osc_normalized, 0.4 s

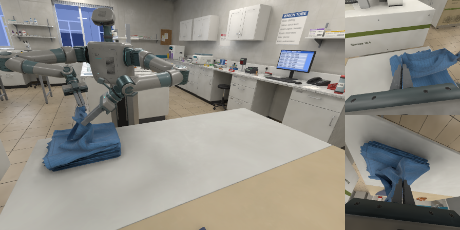R 484 46 191, 41 57 -71, -76 65 8, 4. L 675 199 211, 32 -68 -65, -86 -50 9, 4. Base. Camera 1295 719 555, -91 -16 -38, -19 98 4

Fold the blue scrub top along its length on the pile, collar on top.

[-0.076, 0.112, -0.038, -0.147, -0.196, 0.244, 0.92, -0.099, 0.143, -0.059, -0.174, -0.114, 0.006, 0.92, 0.000, 0.000, 0.000]
